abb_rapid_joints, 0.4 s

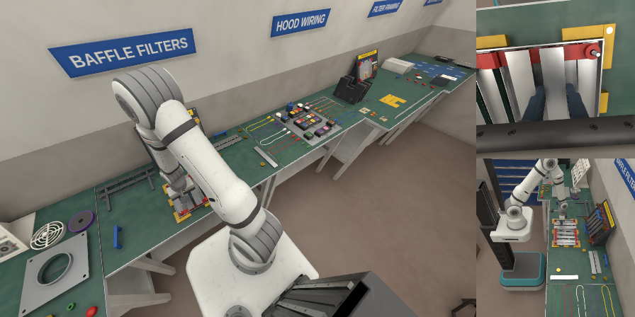R joints -19 37 131 -1 13 20, 425 122 33, -1 -1 -100, 1 100 -1, 29. Torso joints 543. Base. Camera -13 107 769, 53 -36 -77, -56 -83 0
MoveAbsJ [-18.6,37.0,130.7,-1.1,12.7,20.1], vmax, fine, tool0;
g_MoveTo 29.5;
Set_torso [542.7];
Set_base [0.0,0.0,0.0];

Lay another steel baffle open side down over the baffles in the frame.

MoveAbsJ [-18.2,34.3,131.3,-1.0,14.8,19.5], vmax, fine, tool0;
g_MoveTo 44.5;
